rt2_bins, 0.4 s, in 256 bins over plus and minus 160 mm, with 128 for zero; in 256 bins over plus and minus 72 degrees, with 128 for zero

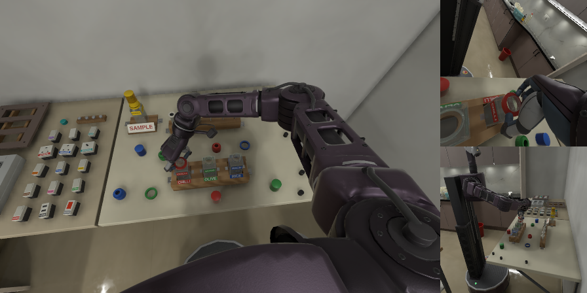R 423 9 118, 0 0 -100, -50 87 0, 23, tips 14 15 90, 13 63 91, 5 38 53, -8 34 48, -18 34 43. Base. Head -19 58. Camera 117 -24 661, 51 -17 -84, -32 -95 0

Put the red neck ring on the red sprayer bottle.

0 128 128 123 128 128 128 230 128 128 128 128 128 128 128 128 128 128 128 128 128 128 128 128 128 128 128 128
